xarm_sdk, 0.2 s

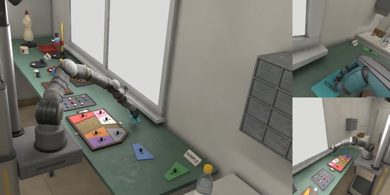R 590 126 825, 37 9 -93, 23 -97 0, 2, tips 12 28 104, 14 49 105, 6 36 57. Base. Camera -314 -1219 1739, 53 73 -44, 83 -55 9
arm.set_servo_cartesian([590.3, 125.9, 824.7, 180.0, -22.3, 13.0])
arm.set_gripper_position(23)
arm.move_thumb(12.4, 27.9, 104.1)
arm.move_index(13.5, 49.0, 105.3)
arm.move_middle(5.8, 36.3, 56.8)
base.move(0.0, 0.0, 0.0)

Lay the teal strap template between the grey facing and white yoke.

arm.set_servo_cartesian([556.5, 132.7, 835.2, 179.5, -22.0, 34.2])
arm.set_gripper_position(0)
arm.move_thumb(13.5, 39.3, 100.4)
arm.move_index(15.1, 38.9, 101.4)
arm.move_middle(5.7, 36.3, 55.3)
